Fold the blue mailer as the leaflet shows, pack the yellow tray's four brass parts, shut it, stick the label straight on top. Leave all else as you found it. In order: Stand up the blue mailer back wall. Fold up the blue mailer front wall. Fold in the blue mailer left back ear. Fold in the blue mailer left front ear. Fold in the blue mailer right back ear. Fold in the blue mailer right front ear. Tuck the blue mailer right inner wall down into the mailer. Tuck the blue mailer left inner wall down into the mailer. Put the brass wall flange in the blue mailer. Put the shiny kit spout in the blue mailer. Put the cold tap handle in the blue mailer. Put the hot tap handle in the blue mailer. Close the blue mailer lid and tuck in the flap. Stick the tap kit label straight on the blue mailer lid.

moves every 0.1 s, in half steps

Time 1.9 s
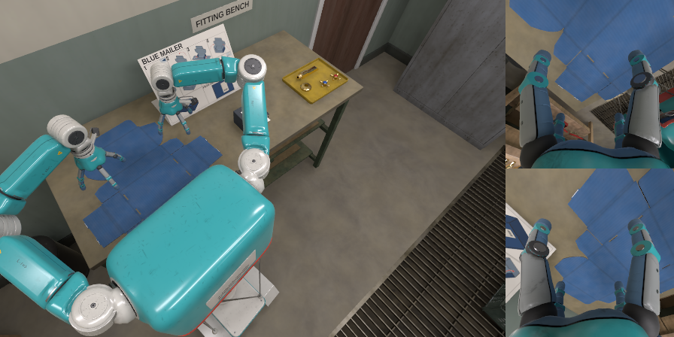C559 R435704420500600500433500425126t500427623i572500623m500572623r428500623e508653432 L389697358500600500567500574126t500573623i573500623m500427623r427500623e355660296

R501498499 L501498499
B500500495
B500500482
B500500463
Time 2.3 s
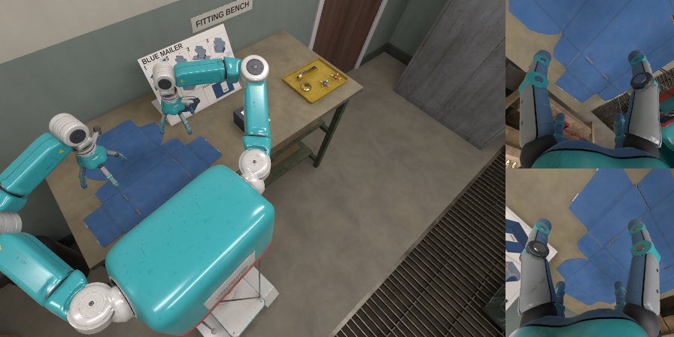C559 R439704421500600500431500428126t500427623i572500623m500572623r428500623e510653432 L390697361500600500569500572126t500573623i573500623m500427623r427500623e354660298

R506496500 L506496500 B500499448
B500497440
R501498501 B500495436
B500493439
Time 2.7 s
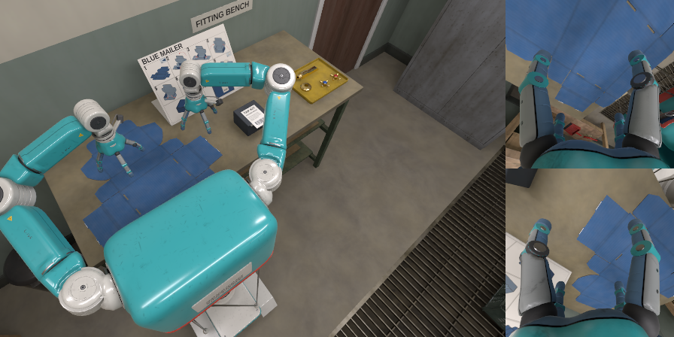C559 R461704425500600500419500441126t500427623i572500623m500572623r428500623e531653423 L402697374500600500581500558126t500573623i573500623m500427623r427500623e355660318

B500491449
R499498499 B500488464
B500487480
R499498499 B496486494
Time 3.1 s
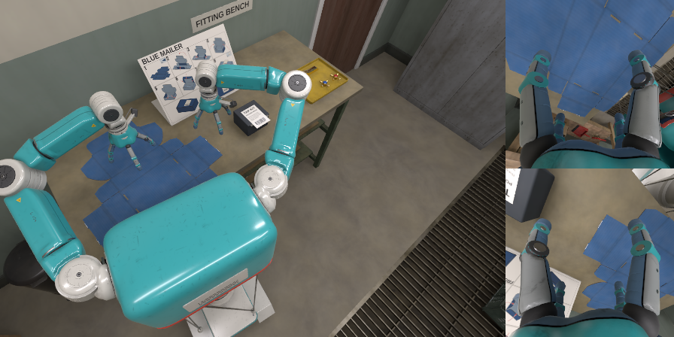C559 R470704425500600500414500448126t500427623i572500623m500572623r428500623e543653415 L407697380500600499586500551126t500573623i573500623m500427623r427500623e356660331

R499496496 L500496494 B484485499
L500494492 B470486492
B457489479
B449491476
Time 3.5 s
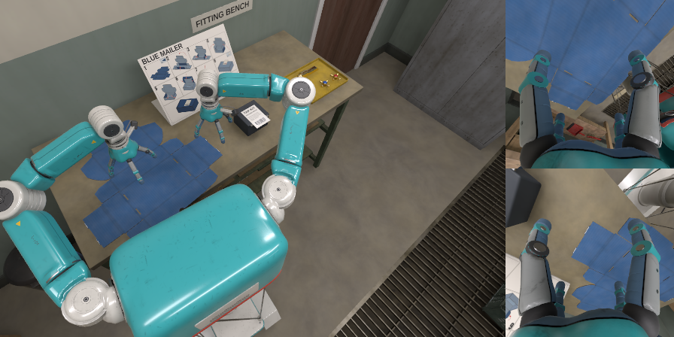C559 R472704414500600500416500445126t500427623i572500623m500572623r428500623e546653407 L411697366500600500584500554126t500573623i573500623m500427623r427500623e362660315

B446492476
L500498500 B446493476
B451494476
B460494476
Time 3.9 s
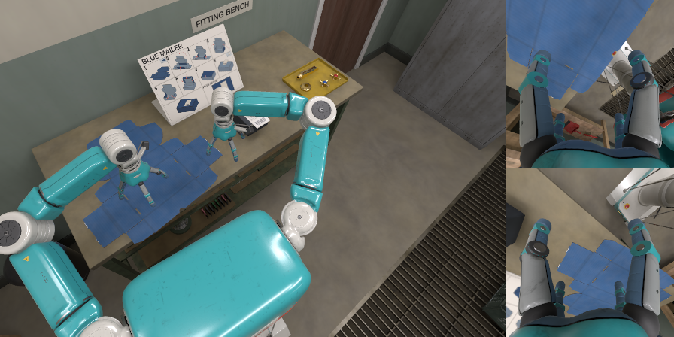C559 R485704395500600500416500445126t500427623i572500623m500572623r428500623e558653388 L424696347500600500584500554126t500573623i573500623m500427623r427500623e375660296

B473495476
B488495477
B498495491
L497500503 B501494518
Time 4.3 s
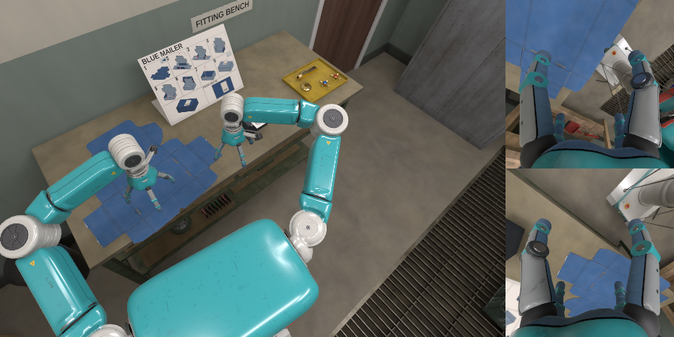C559 R493704389499600500415500448126t500427623i572500623m500572623r428500623e565653380 L430697343500600500586500552126t500573623i573500623m500427623r427500623e380660294

B501494542
R497494494 B501495551
B501497543
B501499528
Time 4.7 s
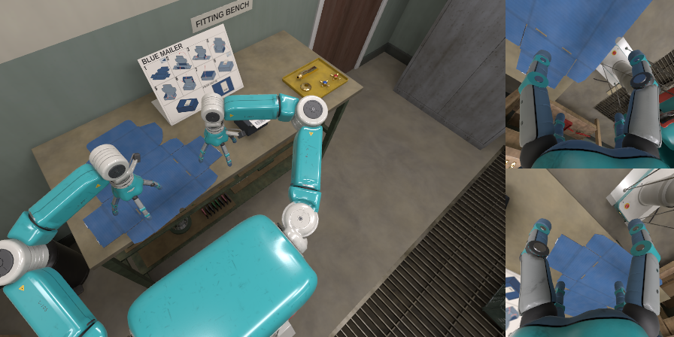C559 R478704388500600500422500438126t500427623i572500623m500572623r428500623e552653388 L422696335500600500579500562126t500573623i573500623m500427623r427500623e378660280

hold
R506496497
hold
hold
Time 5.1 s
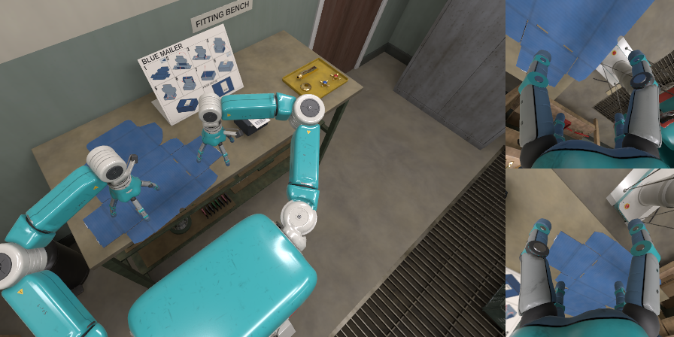C559 R476704388500600500423500436126t500427623i572500623m500572623r428500623e550653389 L421696334500600500577500563126t500573623i573500623m500427623r427500623e377660278

hold
Li501500499r499500499 B500500500
Li507500497r493500497
Li514500493r486500493
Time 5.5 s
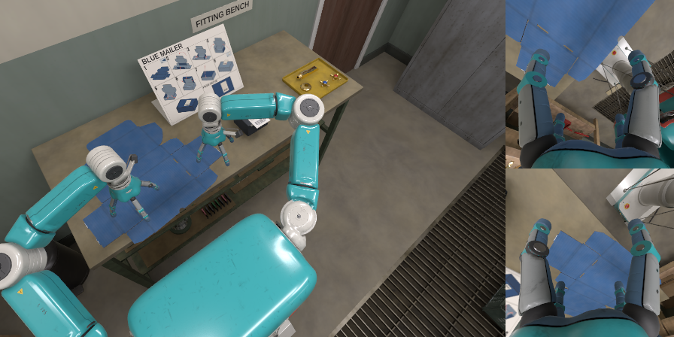C559 R476704389500600500423500436126t500427623i572500623m500572623r428500623e549653389 L420697334500600500577500563126t500573623i575500622m500427623r425500622e377660278

Li516500491r484500491
Li516500489r484500489
hold
Li507500494r493500494
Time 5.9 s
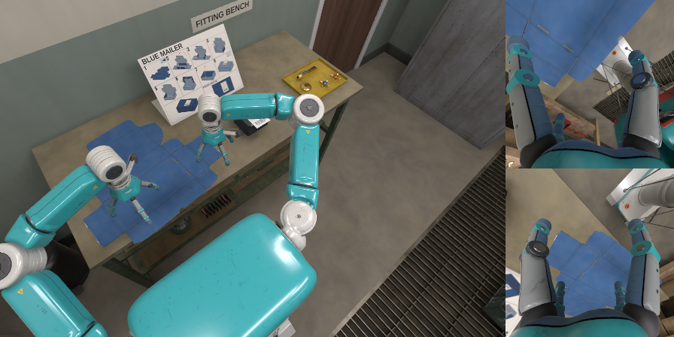C559 R476704389500600500423500436126t500427623i572500623m500572623r428500623e549653389 L420697334500600500577500563126t500573623i594500611m500427623r406500611e377660278

hold
hold
hold
R500496497499498501500
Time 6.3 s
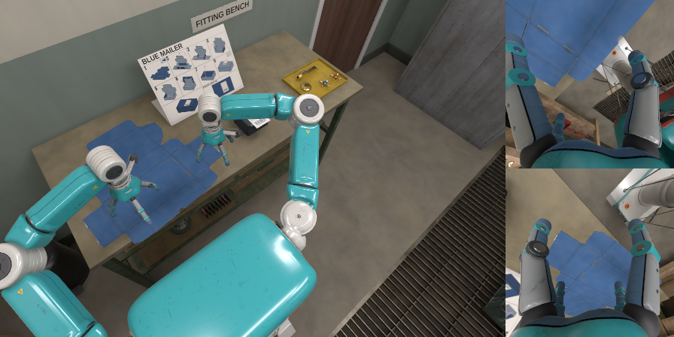C559 R476704389500600500423500436126t500427623i572500623m500572623r428500623e549653389 L420697334500600500577500563126t500573623i596500608m500427623r404500608e377660278

R497498494497496503500
R495498491496492504500
R491500490493488507500
R487500485491484508500e500500500
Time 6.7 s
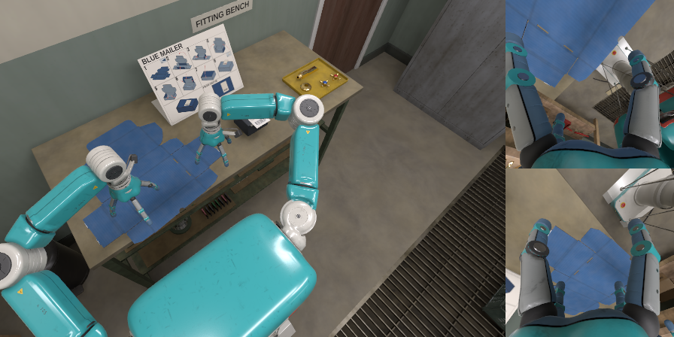C559 R474704387496600495428494431126t500427623i572500623m500572623r428500623e549654390 L420697334500600500577500563126t500573623i596500608m500427623r404500608e377660278

R482500484488482511500e497498500
R480496481487478512500e496502501
R477496480487476515500e500508503
R474496478485474519500e499504501
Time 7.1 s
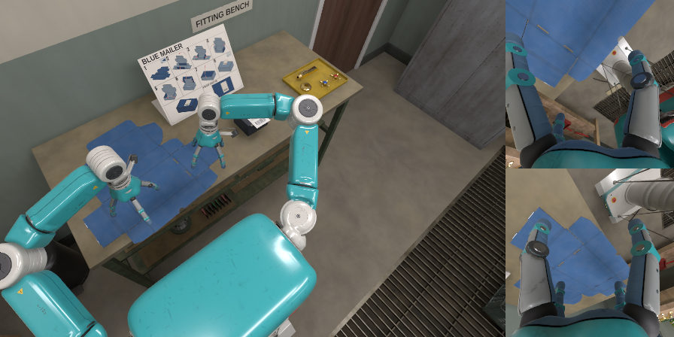C559 R469704383488598484442480421126t500427623i572500623m500572623r428500623e549655390 L420697334500600500577500563126t500573623i596500608m500427623r404500608e377660278

R470494476483472523500e499504501
R467490476485470528500e497506503
R464486476486468529500e497508503
R460482477487468533500e497506503
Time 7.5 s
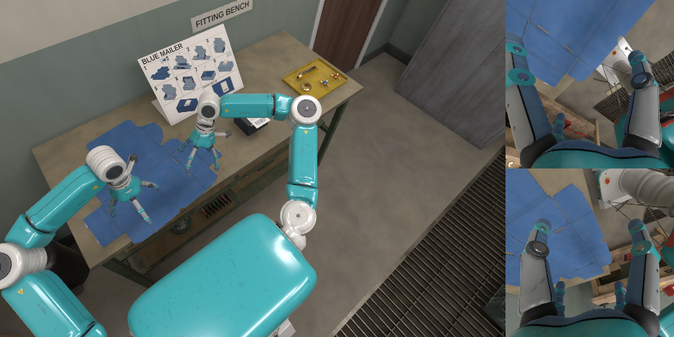C559 R461702377474591469467461414126t500427623i572500623m500572623r428500623e548656390 L420697334500600500577500563126t500573623i596500608m500427623r404500608e377660278

R457480477487470539500e497508503
R454476479488470543500e497508503
R454472485491472546500e497508503
R451466491493474549500e497508503
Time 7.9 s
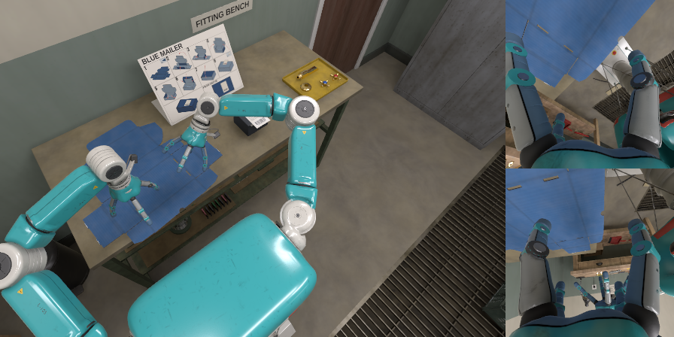C559 R452698373458579456496450414126t500427623i572500623m500572623r428500623e547657391 L420697334500600500577500563126t500573623i596500608m500427623r404500608e377660278

R449462495498478551500e496512504
R449460500502482555500e496512504
R450456508504486558500e500510503
R451454517509492557500e496512504
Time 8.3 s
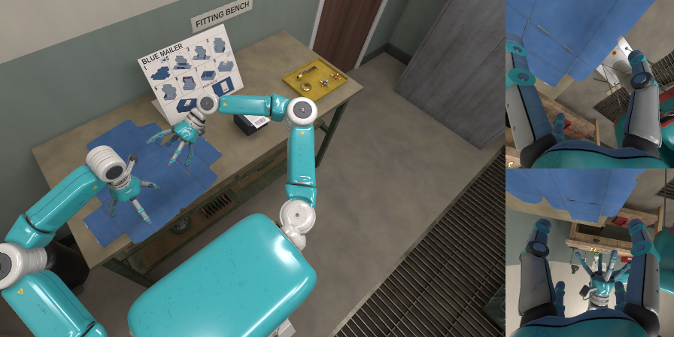C559 R440689374437558448528455415126t500427623i572500623m500572623r428500623e546659392 L420697334500600500577500563126t500573623i596500608m500427623r404500608e377660278

R452452527514498557500e496512504
R452454536517502557500e493512504
R455456546520508555500e497512503
R459458556524516551500e497512503
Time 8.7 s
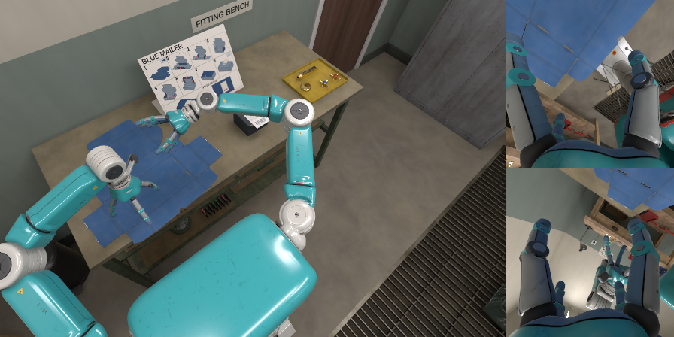C559 R428678383415530457540484410126t500427623i572500623m500572623r428500623e545662392 L420697334500600500577500563126t500573623i596500608m500427623r404500608e377660278

R466462566529522547500e500514503
R471468572532526541500e500514503
R478474580534530537500e496514504
R483482586535534530500e497512503
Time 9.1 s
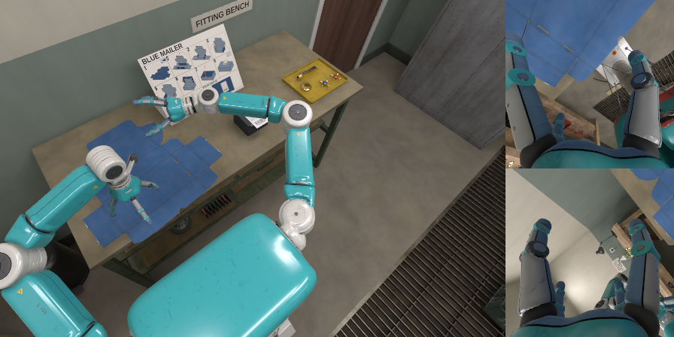C559 R422672398404512476525512404126t500427623i572500623m500572623r428500623e544664393 L420697334500600500577500563126t500573623i596500608m500427623r404500608e377660278

R489488591539540522500e494510503
R483476588539544516500e486510502
R478462582536546513500e474508502
R479462575534546504500
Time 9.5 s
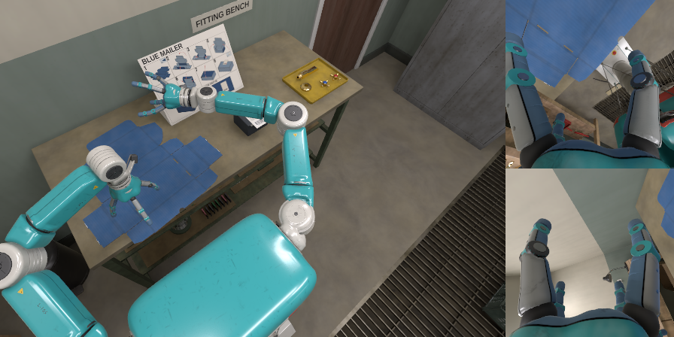C559 R417667421401501514488542410126t500427623i572500623m500572623r428500623e541666393 L420697334500600500577500563126t500573623i596500608m500427623r404500608e377660278

R487476574531546496500e467500500
R494486570529544487500e472502499
R498500564524540478500e472506499
R502512552520536471500e473504497
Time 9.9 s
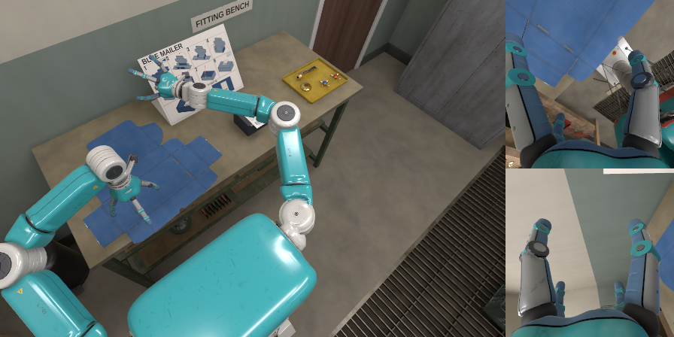C559 R416666436410507544469561427126t500427623i572500623m500572623r428500623e535666393 L420697334500600500577500563126t500573623i596500608m500427623r404500608e377660278

R506522543516532464500e473506497
R508526533513526461500e470502497
R510532523509518457500e475500496
R511538515505514455500e476500495
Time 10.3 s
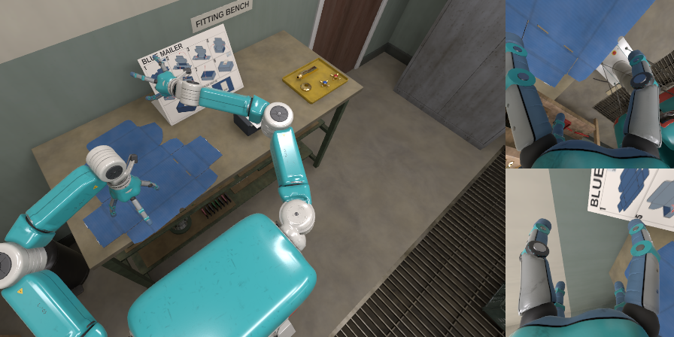C559 R418672443423524558476574437126t500427623i572500623m500572623r428500623e529666392 L420697334500600500577500563126t500573623i596500608m500427623r404500608e377660278

R518546511504510453500e478500496
R524552505501504453500e485504498
R528554501498500453500e486506499
R527552494495498453500e485510498
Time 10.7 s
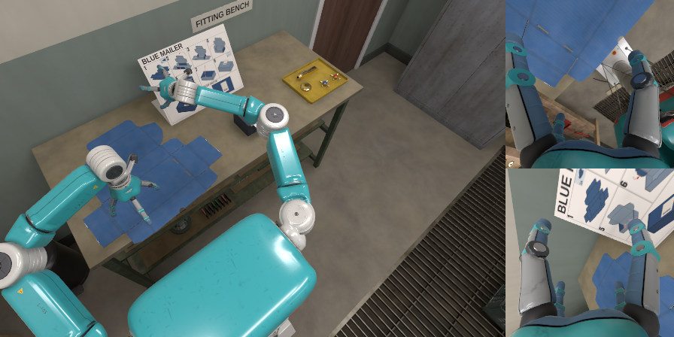C559 R423684445438549561500578438126t500427623i572500623m500572623r428500623e525667392 L420697334500600500578500563126t500573623i596500608m500427623r404500608e377660278

R526548490492494456500e485510498
R525546486491490460500
R525540483492488464500
R522534480493488469500
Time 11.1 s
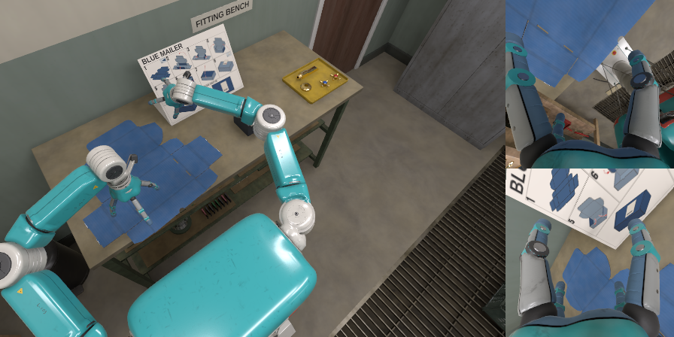C559 R429696441454571553531569434126t500427623i572500623m500572623r428500623e523668391 L420697334500600500577500563126t500573623i596500608m500427623r404500608e377660278

R519528480493488471500e493506498
R517524480491488476500e489510499
R515520481491488478500
R512514484492490483500
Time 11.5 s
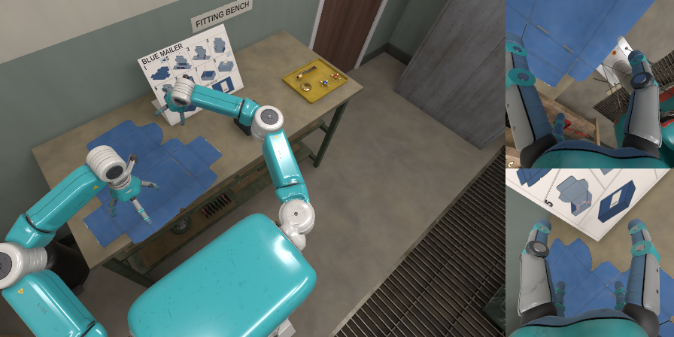C559 R432702438462581546546559434126t500427623i572500623m500572623r428500623e521669391 L420697334500600500578500563126t500573623i596500608m500427623r404500608e377660278

R509508486494492487500
R508506490495494491500
R506502495497496494500
R503500494
